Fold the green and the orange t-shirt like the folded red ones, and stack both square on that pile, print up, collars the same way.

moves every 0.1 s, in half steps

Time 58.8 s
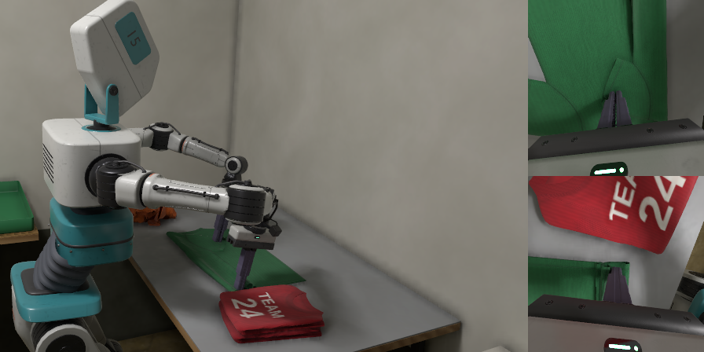C516 R494682597482598490415479452000e495598532 L471682680481598489415478452004e415602713

R500500500500500500500
hold
hold
hold
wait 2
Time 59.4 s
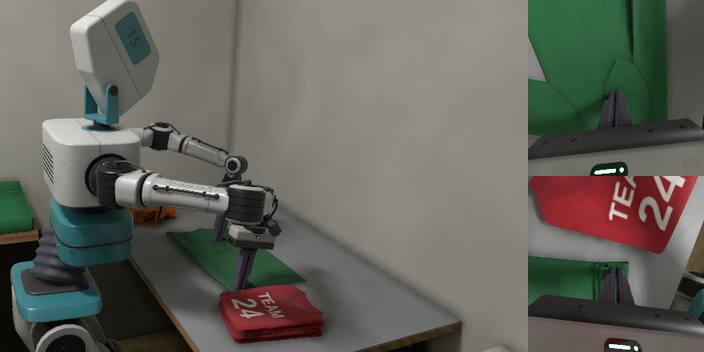C516 R494682597482598490415479452004e495598532 L471682680481598489415479452004e415602713

R517488507503500496509 L516488515504500494510
R533474518506500490521 L533474527507500488521
R544470523507500486500 L543468535509500487500
R548472526508500485513 L544472537509500487534
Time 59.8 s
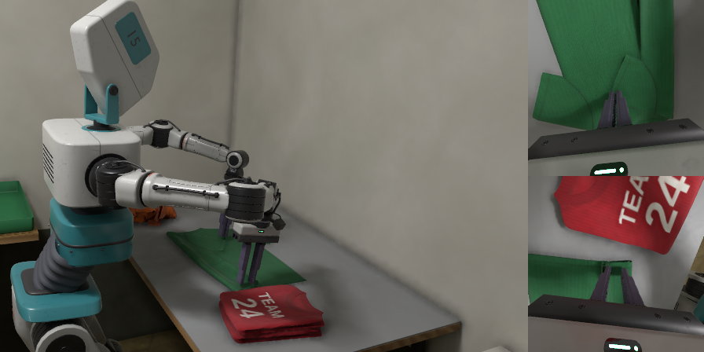C516 R500678600488599493414486452025e495596532 L477677685488599494414486451012e415600713

R551478529508498485500e502486508 L550476540508500485500
R556482529508500485504e502488508 L555482540507500483509
R556490529507500488500e503492516 L554492539507500488500
R555500531505500493500 L553500537505500493500
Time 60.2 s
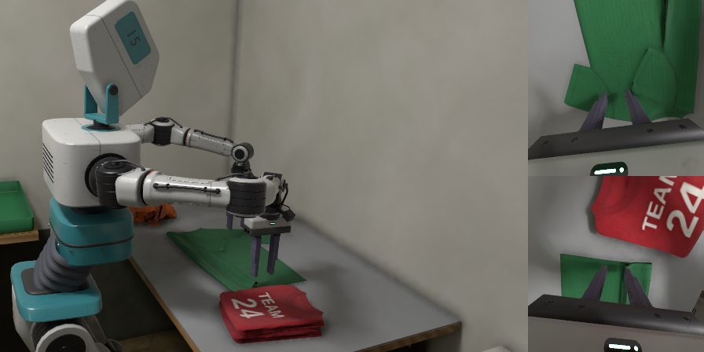C516 R512674606498600499413498451042e496594535 L488674693498600499413498451043e417598711

R554506530 L551504538503500496500
R551508529 L549508537
R548512526499500498500 L547514533
R542514522 L542514527
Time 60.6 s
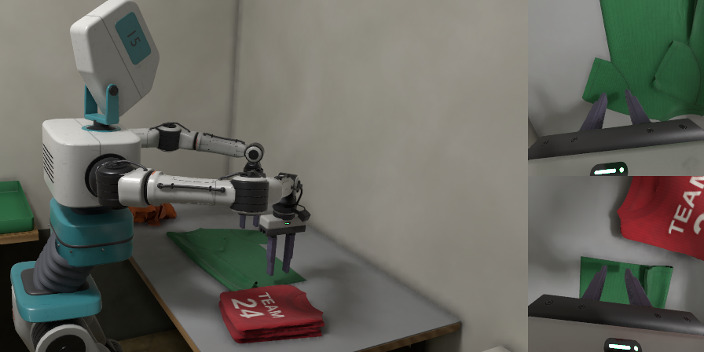C516 R522675612499600500413499451042e497596544 L498675700499600500413499451043e425601701

R524510513 L523510516
hold
R500500500
hold
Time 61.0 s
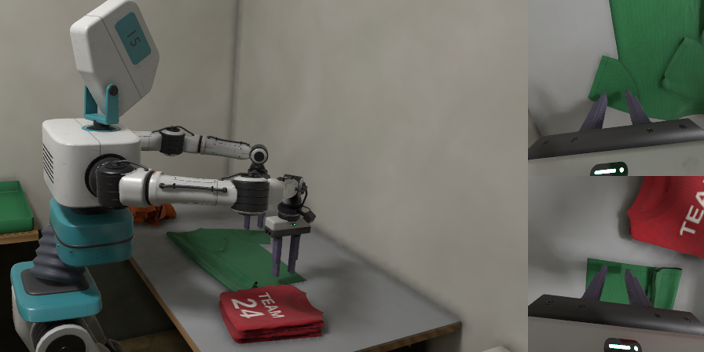C516 R526677614500600500413499451042e498597546 L502676703500600500413500451043e427602697

hold
hold
R491494495500500500506 L483494493500500500496
R482488491500500500512 L464488484500500500492e462478556
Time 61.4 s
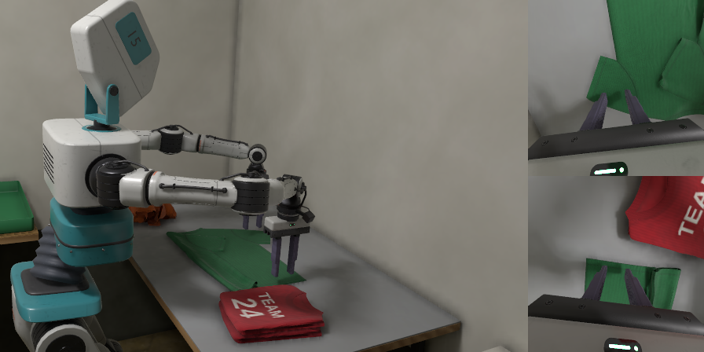C516 R525676614500600500413500451042e498596545 L500676702500600501413500451043e426602700

R476486487 L453486480
R474486488502500499520 L448490478500500500488
R473488486 L445490478
R472490487500500500509e496488478 L442490477498500501495
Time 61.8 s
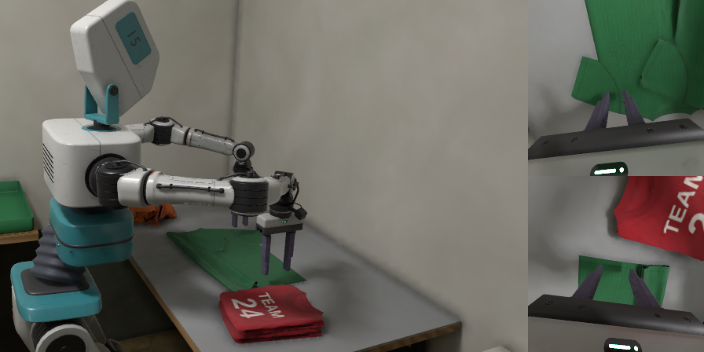C516 R519673611500600501413501451070e497595540 L488673697501600501413501451026e416597712

R472490487e497488484 L441490475
R473492486498500501508e496490482 L441494473498500501496
R473496486 L438496472
R473496486 L437496470499500503497
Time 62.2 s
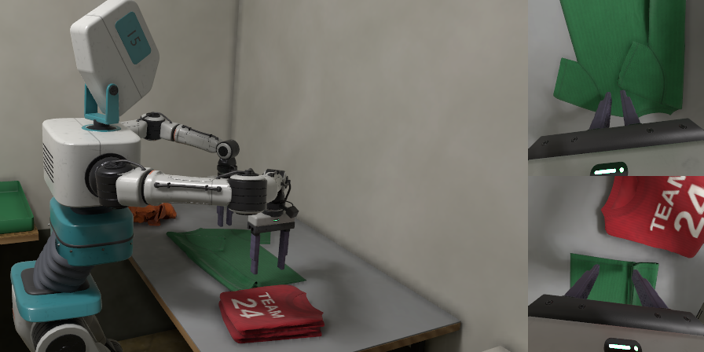C516 R513672608500600500413500451078e496593536 L475672691501600501413501451019e406595720

R473498486 L434498469e463492524
R472500487 L430502469498500501497e464488522
R472502487 L425504467e458496524
R472502487501500502503 L423504464e463498520
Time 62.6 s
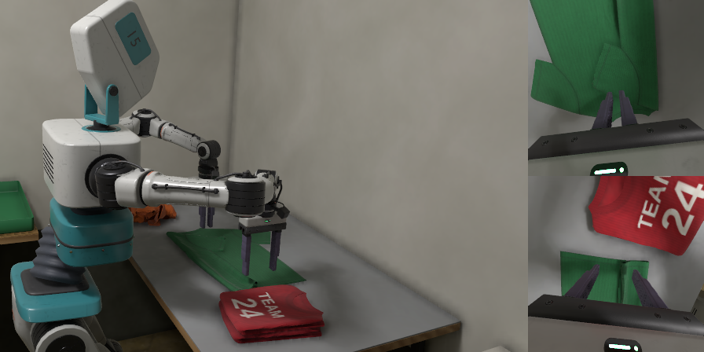C516 R507672605500600500413500451078e495593532 L459672684501600500413501451016e398594725

R473504486 L425506465
R475508485499500503500 L432510468499500503496
R480510490 L441512473
R485510492 L454512478
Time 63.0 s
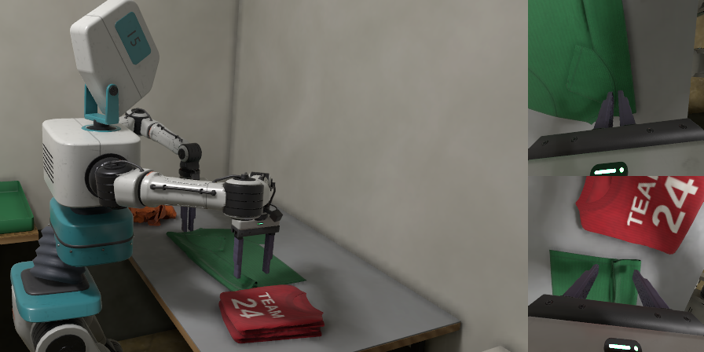C516 R502674602499600500413499451081e494593529 L445674678501600500413501451012e391594728

R488514494 L471514485
R494520496 L482520491
R497536499498500501500 L491534495
R498546501 L495542498500500500503
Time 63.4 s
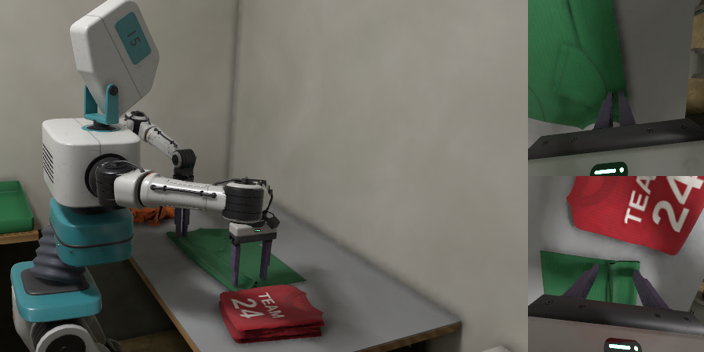C516 R501678601499600499413499451081e494595529 L442679676500600500413500451012e390597729

R500534500 L500528500
L500508500
R500500500502500499497 L500500500500500500497
R500498500500500500509 L500500500500500500496
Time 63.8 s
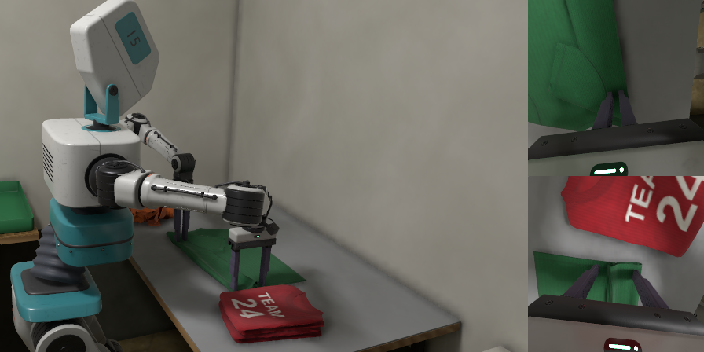C516 R501682601499600500413499451081e495597529 L442682676501600500413500451013e390599729

hold
hold
hold
hold
hold
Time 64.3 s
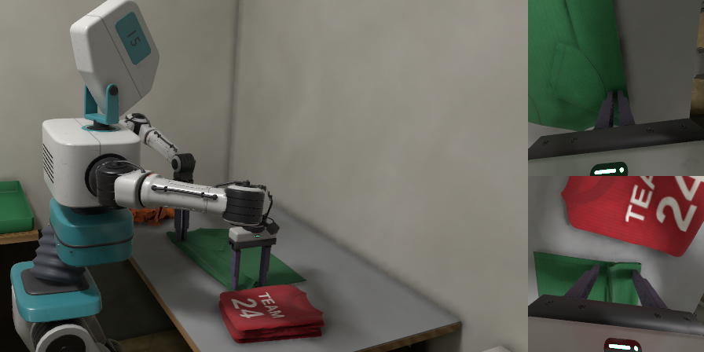C516 R501682601499600499413498451078e495597529 L442682676501600500413500451011e390599729

hold
hold
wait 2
R500502500
L500502500
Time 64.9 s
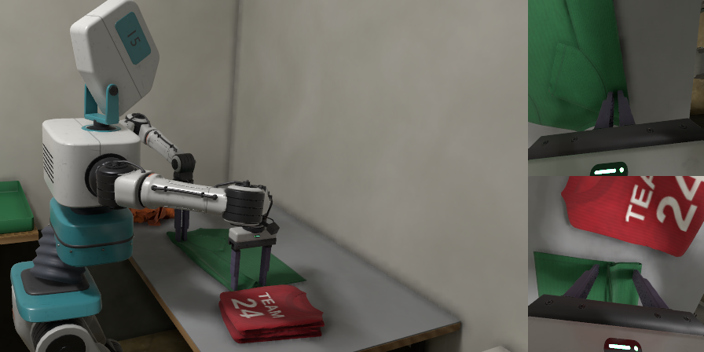C516 R501682602499600499413498451080e495597529 L442682676501600500413500451011e390599729

R500502500
R500504500 L500502500
L500502500
hold
L500502500
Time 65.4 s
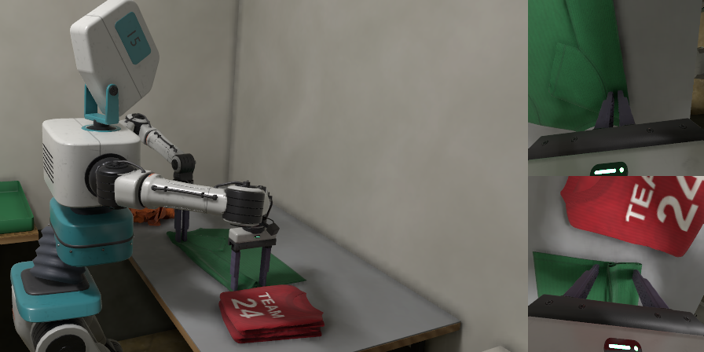C516 R501683602499600499413498451080e495598530 L442683676501600500413501451011e390599729

R500502500 L500504500
hold
R500504500
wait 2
R500502500500500500506
R497502499
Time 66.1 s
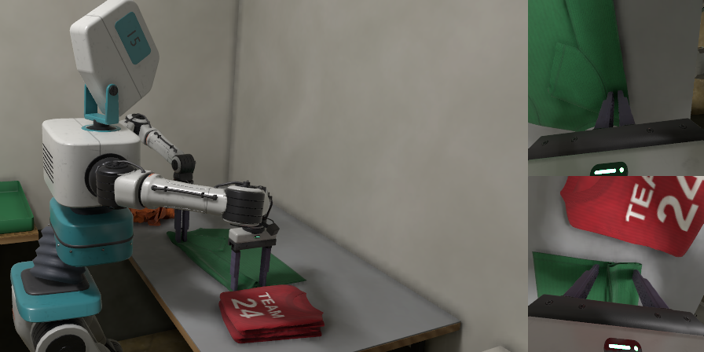C516 R501683602499600499413498451080e495598530 L442683676501600500413501451011e390599729

R496502497502500499512
R494502496
R493502495500500500518
R494504496
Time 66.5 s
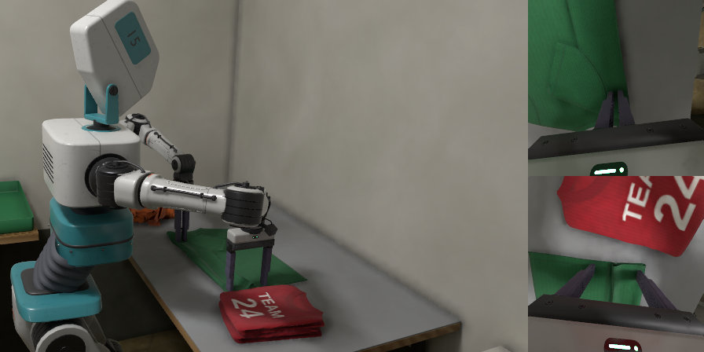C516 R500683601499600500413499451098e494598528 L442683676501600500413500451011e390599729

R494502496500500500506
R494502496
R494504496500500500506
R494504496
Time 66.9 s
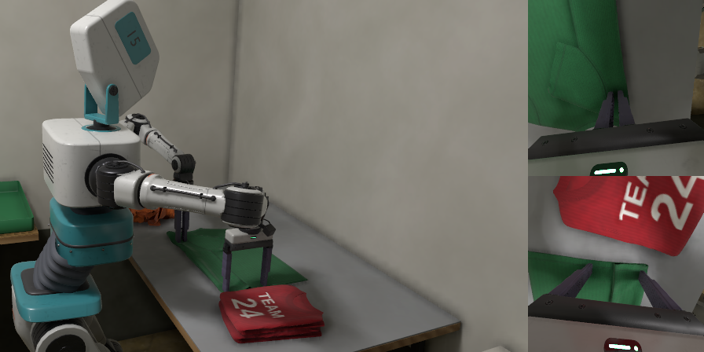C516 R498683600499600500413499451110e494598528 L442683676501600500413500451011e390599729

R494504496500500500506
R494504496 L500504500
R494504496
R496504495
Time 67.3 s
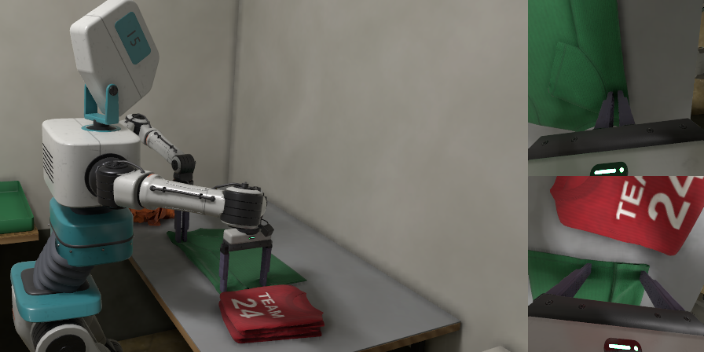C516 R497683600499600500413499451115e494598527 L442683676501600500413501451011e390599729

hold
hold
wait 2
R496504497 L496502497
R491504495 L491502495
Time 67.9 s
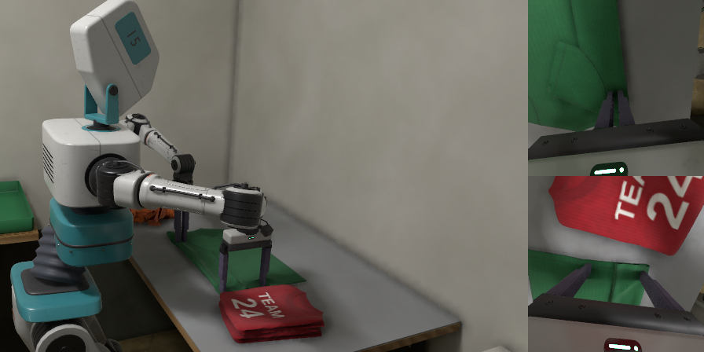C516 R497683599499600500413499451115e494598527 L441683675501600500413501451011e390599729

R487506491 L486502493
R484506490 L482504491
R481504489 L482504491
R481504489 L482504491
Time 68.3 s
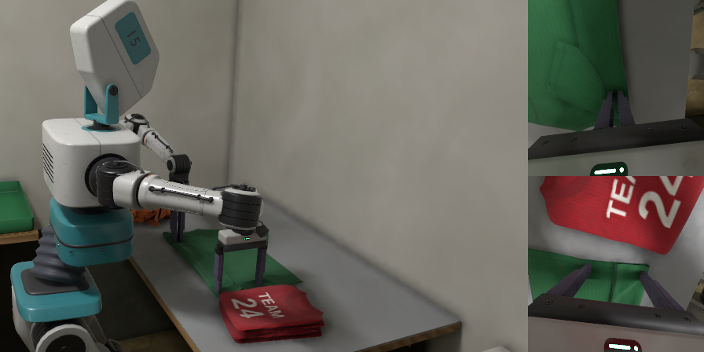C516 R493683598499600500413499451115e493598525 L438683674501600500413501451011e389599729

R481504489 L480504492
R481504487 L480504490
R481504487 L479504488
R481504487 L479504488
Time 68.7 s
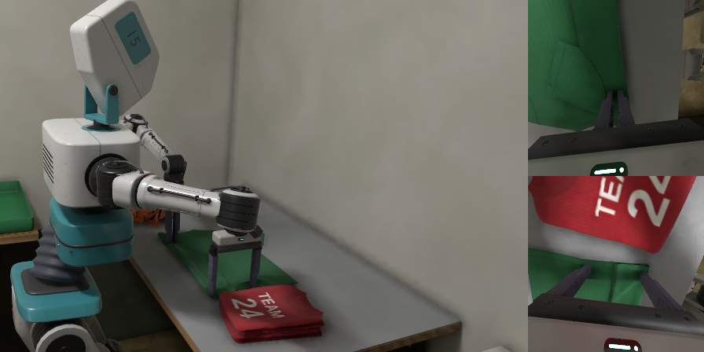C516 R490683596499600500413499451115e492598523 L435683672501600500413501451011e389600729

R481504487 L480506490
R480504490 L480506490
R481504489 L478504491
R481504489 L480504490
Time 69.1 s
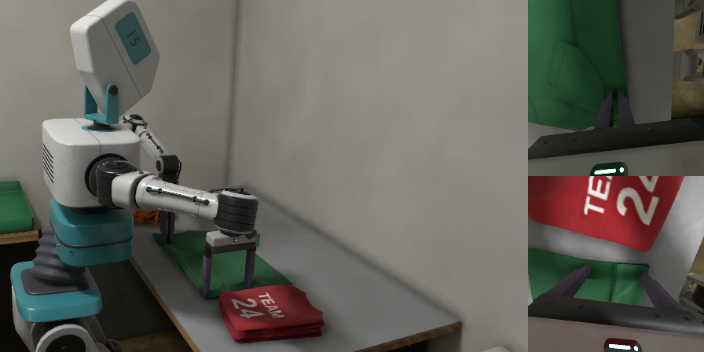C516 R486683593499600500413499451115e491599520 L430683669501600500413501451011e388600730

R484504490 L482504491
R485504492 L483506493
R488504493 L487506495
hold
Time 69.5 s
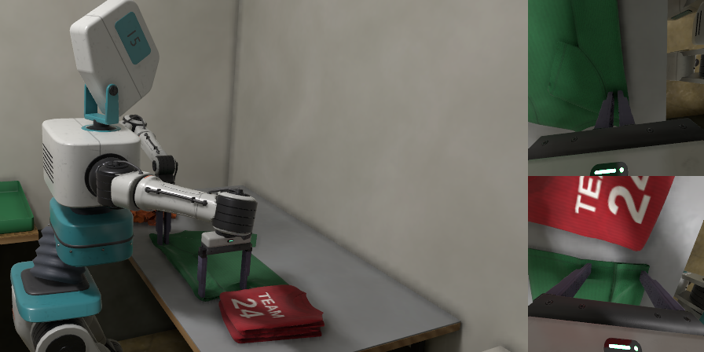C516 R483683591499600500413499451115e491599519 L428683668501600500413501451011e387600730

hold
hold
hold
R502478499 L498478501
R504454500499500498492 L501456502499500503504
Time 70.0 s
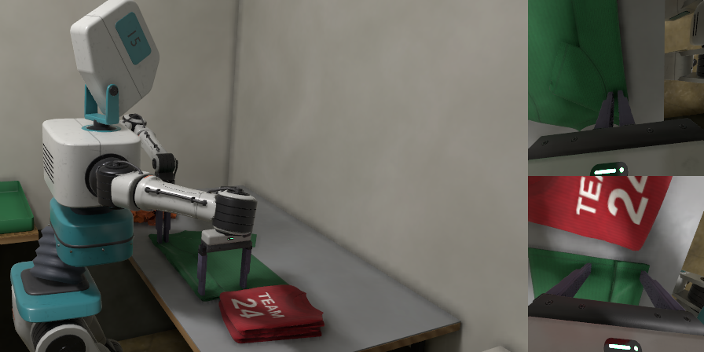C516 R483680591499600500413499451116e490598518 L428680668501600500413500451011e387600730

R509454505 L512456506
R512470506500498500482 L520468510501500502510
R520480510 L534478515
R528484513500500500474 L547482520501500502506
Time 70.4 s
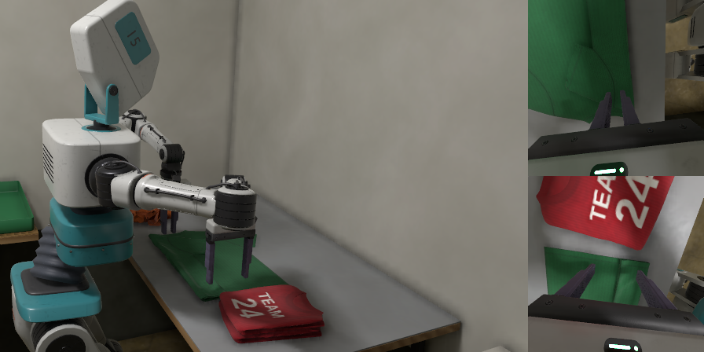C516 R487673593499600500413499450088e490595519 L433673670499600500413499451027e388596730

R535486517 L562484528500500500500
R541488520500500500489 L575486533500500500507e523488491
R547492524 L584490537e532490484
R550494525502500499488e509490524 L591492538502500499506e536496483
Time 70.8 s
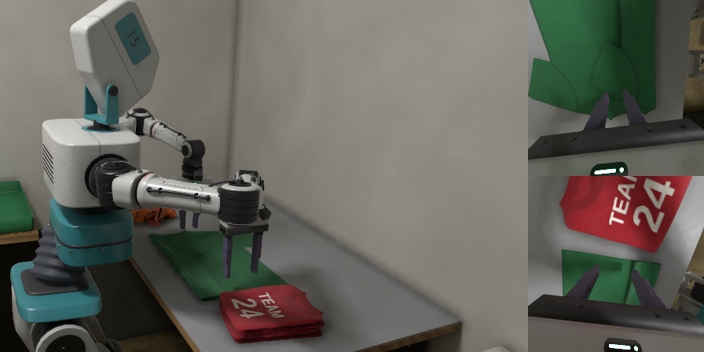C516 R496671598499600499413499450065e492595523 L450670678498600500413498451040e394594727

R551494527e510490526 L592494540e541500478
R550494525501500497494 L588496540e539502479
R546502522 L583500538e538504477
R543504521500500500496 L578504534e539504475
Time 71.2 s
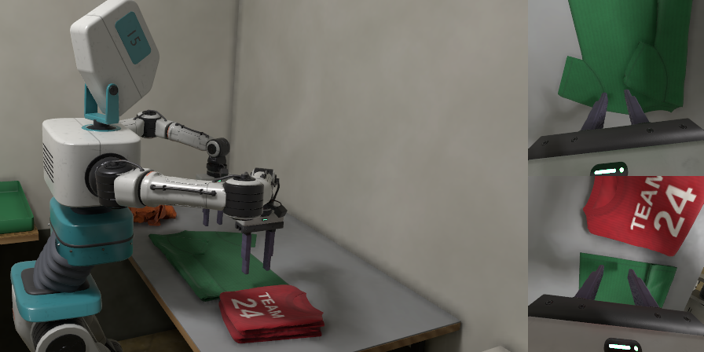C516 R506670603500600500413500450053e494593529 L469670686498600500413499451040e403594722

R538506519 L573508532e540506472
R538510519500500500496 L570514531499500498503
R537516518 L567518530
R537518518501500497496 L565520529501500497500
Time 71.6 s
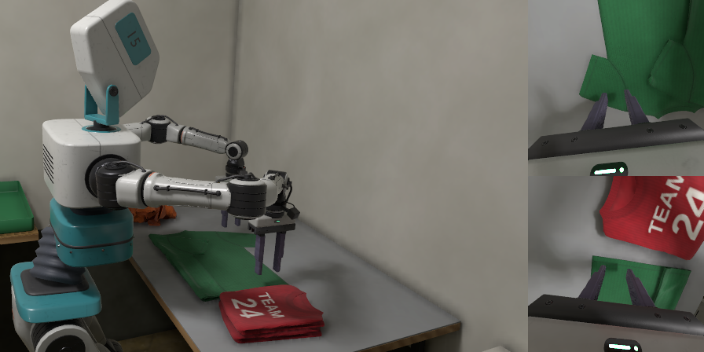C516 R515673607499600499413499450045e496595535 L484672693498600499413498451040e412597715

R535518517 L562522528
R532520516500500500497 L559524527
R529522515 L556526524
R527520514 L547524520
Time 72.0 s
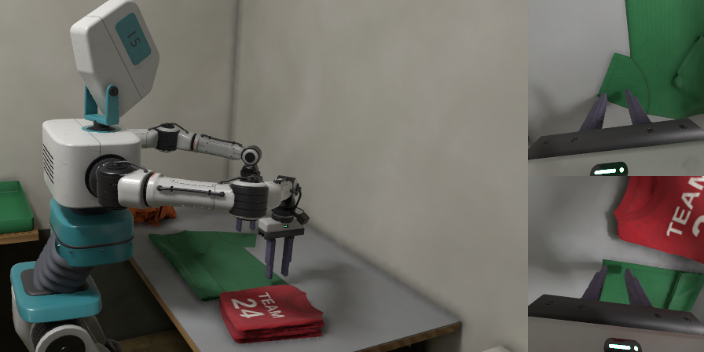C516 R522677611499600499413499450042e497597541 L496678699499600499413498451043e421601706

R517510507501500497500 L528514511
R505502502
hold
hold
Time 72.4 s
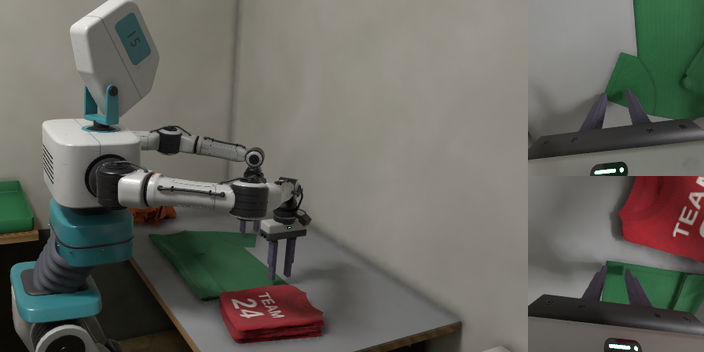C516 R523678611500600500413500450042e497598542 L498679699499600500413499451043e424603702

R500506500500500500497 L504506503502500499497
R501512502500500500496 L506510504502500499495
R503516501 L508514503
R504516503e501500506 L508514503
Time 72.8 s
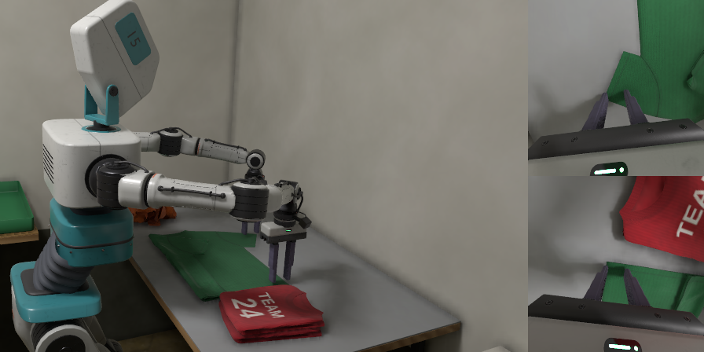C516 R523681611500600500413500450038e497599542 L500681700499600500413500451038e425604700

R504516503500502500500 L506514504499500498500
R501512502 L506512504
R500508500
hold
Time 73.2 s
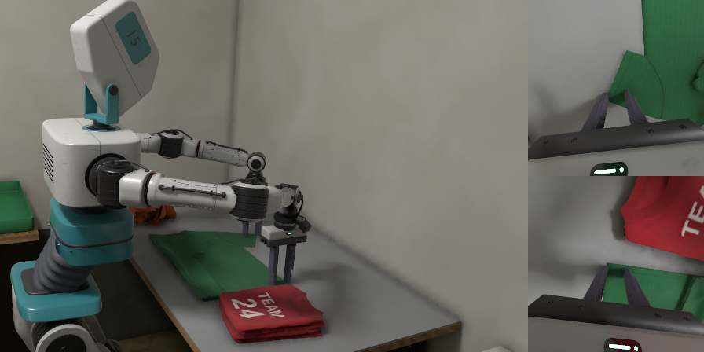C516 R524683612500600500413500451038e497600543 L501683701500600500413500451038e426605699

R501500502502500499497 L500500500500500500497
hold
R500500500
hold
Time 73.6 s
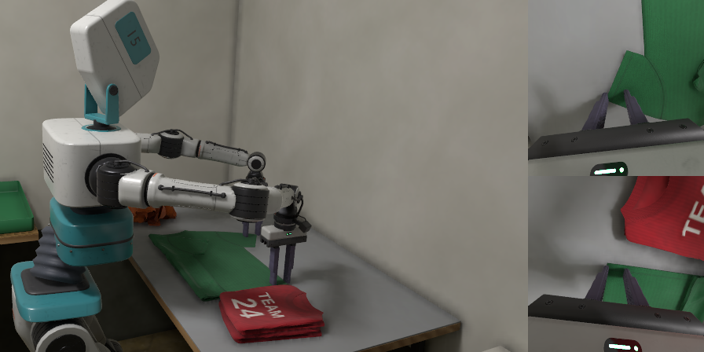C516 R524683612500600500413500451035e497600543 L501683701500600500413500451036e426605699

L500500500500500500496
hold
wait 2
R500502500 L500504500
R500504500 L500506500
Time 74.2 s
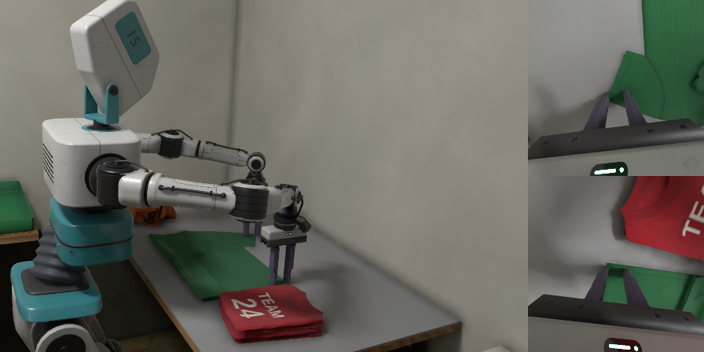C516 R524683612500600500413500451035e497600543 L501683701500600500413500451034e426605699

L500506500500500500503
hold
R500504500 L500504500
hold
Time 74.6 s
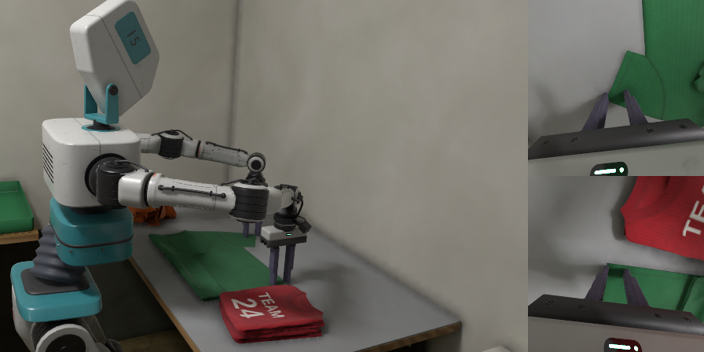C516 R524683612500600500413500451035e497600543 L501683701500600500413500451037e426606699

L500506500500500500497
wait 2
L500506500500500500496
hold
L500506500500500500503
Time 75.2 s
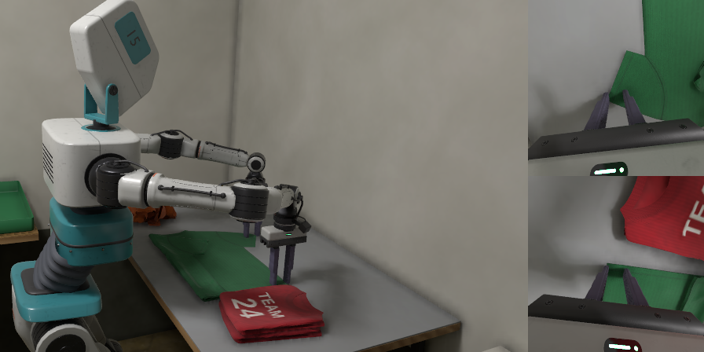C516 R524683612500600500413500451035e497600543 L501683701501600500413501451033e426606699

hold
hold
R500504500500500500496 L497506499500500500497
R497504499
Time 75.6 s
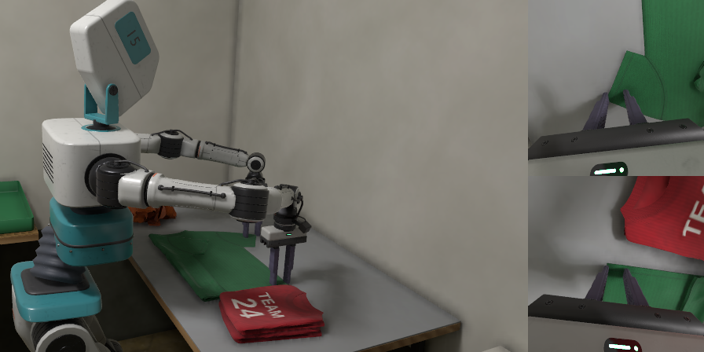C516 R524683612500600500413500451035e497600543 L500683701501600500413501451035e426606699

R495504498500500500490 L496504497501500502490
R496504497500500500490 L495504498
R496504497500500500497 L495506498500500500496
R496504495 L495504498
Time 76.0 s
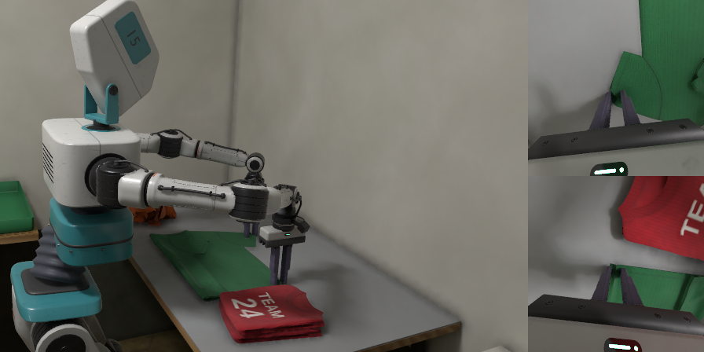C516 R522683611500600500413500451022e497600542 L500683700501600501413501451022e425605700

R496506495500500500495 L495506498500500500495
R496506495 L495506498
R496504495498500501495 L495506498500500500496
R496506495 L494506496
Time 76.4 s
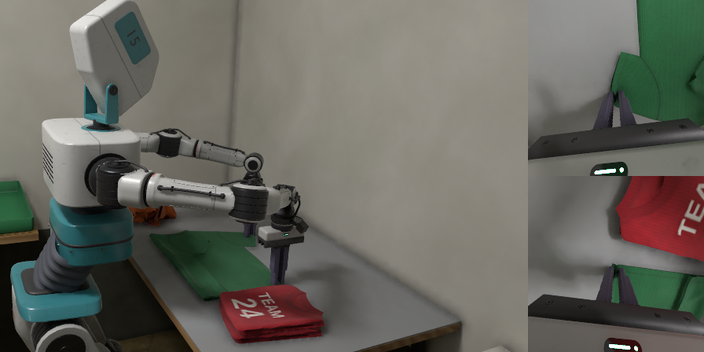C516 R522683611500600500413500451012e497600542 L499683700501600501413501451013e424605702

R496506497500500500497 L495508498498500501496
R496506495 L495508498
R496506495501500502497 L495506498501500502497
R494506496 L494508496
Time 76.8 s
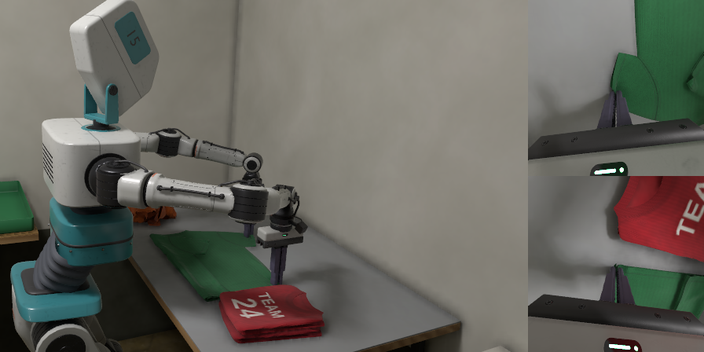C516 R521683610500600501413500451005e497600541 L498683699501600501413501451004e423605703

hold
R496506497
hold
L497508499498500501509
hold
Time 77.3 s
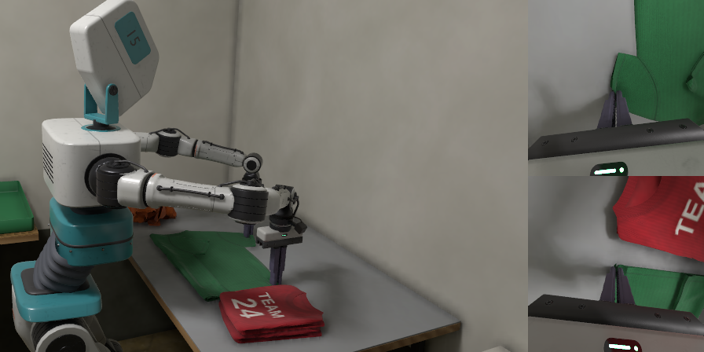C516 R521683610500600501413500451005e497600540 L498683699501600500413501451004e423605703

hold
hold
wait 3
L498508501501500502490
hold
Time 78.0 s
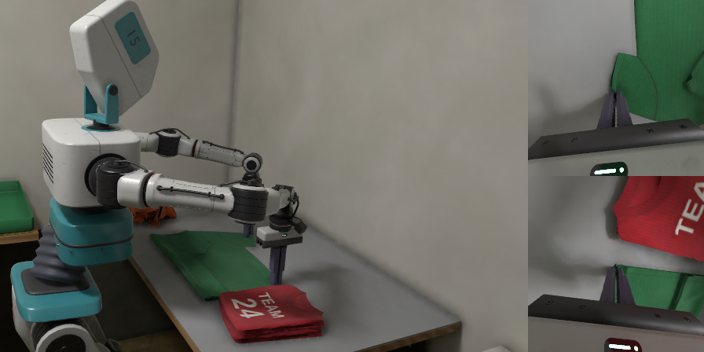C516 R520683610500600501413500451005e497600540 L498683699500600500413501451005e423605703

hold
hold
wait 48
R498500496499500498500 L495492498
R496492495 L491476495
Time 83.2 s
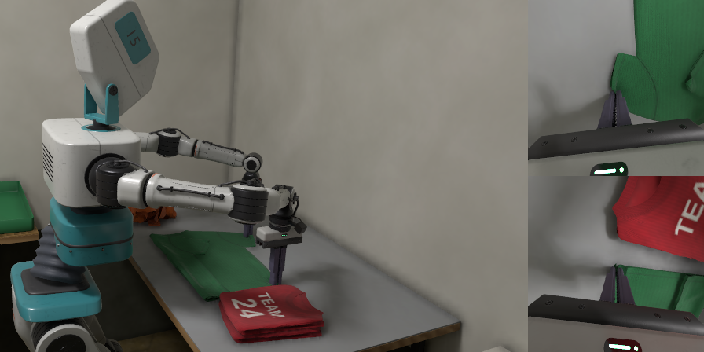C516 R520683610501600501413501451005e497600540 L497683699500600500413500451004e423605703

R494486496 L491464495
R495484498501500497500 L488458494
R495484498 L488460493
R494484496501500497500 L485462492
